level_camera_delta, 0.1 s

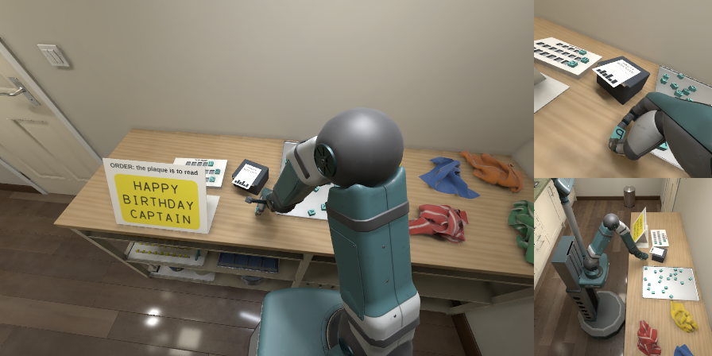R -32 703 427, -39 91 -10, 14 17 98, 10, tips 15 28 124, 16 63 125, 7 44 66. Base. Camera 747, 0 77 64, 100 0 0

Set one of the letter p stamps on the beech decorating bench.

R501516500500502501490t501510497i501490497m500500497 B500500500
